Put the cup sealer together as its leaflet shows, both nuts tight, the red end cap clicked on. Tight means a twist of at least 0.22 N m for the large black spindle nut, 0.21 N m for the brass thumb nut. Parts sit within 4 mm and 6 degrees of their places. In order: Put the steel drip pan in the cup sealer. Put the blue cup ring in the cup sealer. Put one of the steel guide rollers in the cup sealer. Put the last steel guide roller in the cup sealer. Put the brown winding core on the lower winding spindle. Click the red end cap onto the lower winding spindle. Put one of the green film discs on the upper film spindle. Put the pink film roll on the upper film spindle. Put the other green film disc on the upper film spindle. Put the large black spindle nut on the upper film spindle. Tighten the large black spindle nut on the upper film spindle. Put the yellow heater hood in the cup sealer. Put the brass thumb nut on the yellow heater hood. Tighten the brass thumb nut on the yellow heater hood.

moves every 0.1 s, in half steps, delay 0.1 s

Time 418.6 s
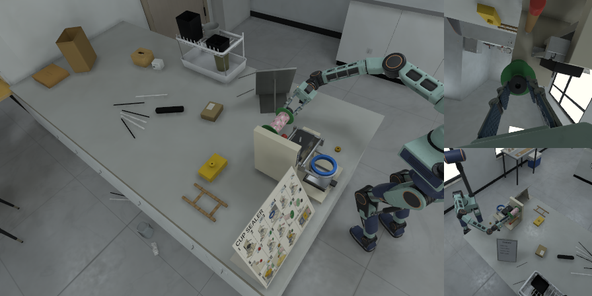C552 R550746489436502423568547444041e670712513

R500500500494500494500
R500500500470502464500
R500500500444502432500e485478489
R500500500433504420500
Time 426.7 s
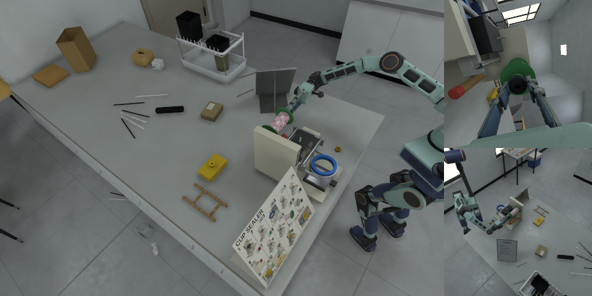C552 R549746489436501423496400501041e662703507

R500500498429504415500
R500500498429504415500
R500500498429504415500
R500500498429504417500
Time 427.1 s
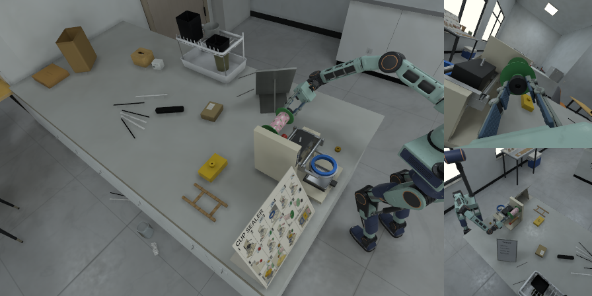C552 R549747489436503423445428543041e660701505

R500500498429504417500
R500500498429504417500
R500500498429506415500
R502500498429506415500
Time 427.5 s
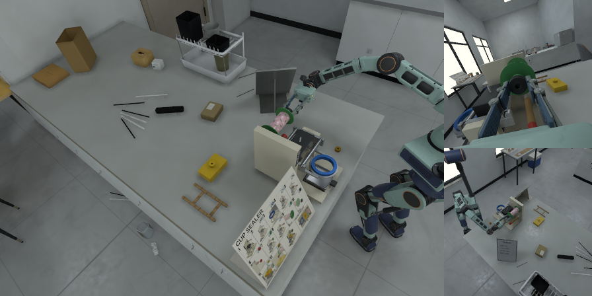C552 R549747489437502422423513563041e658701503

R502500500429506415500
R502500500431506415500e491486489
R500500500431504413500
R500500498431504413500
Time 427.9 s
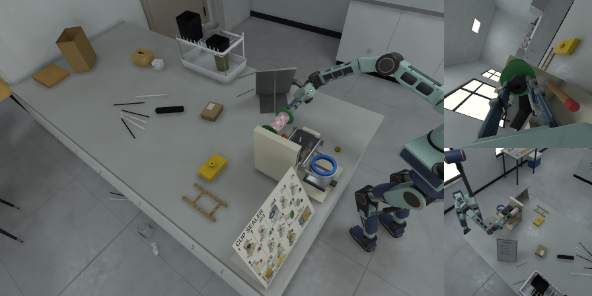C552 R549747489437501423457582537041e656700501

R500500498437504420500
R500500500461504449500
hold
R500500500498500496500
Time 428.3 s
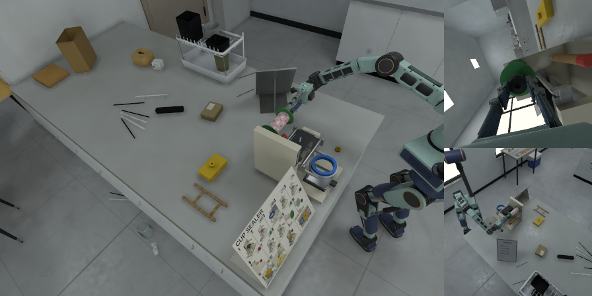C552 R549747489436501423507600496041e655699500

hold
hold
R500500500502500500510
hold
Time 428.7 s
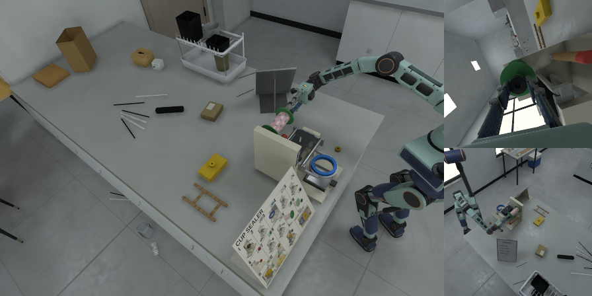C552 R549747489436501423509599494041e655698500

hold
hold
R500500500506500504500
R500500500528498532500
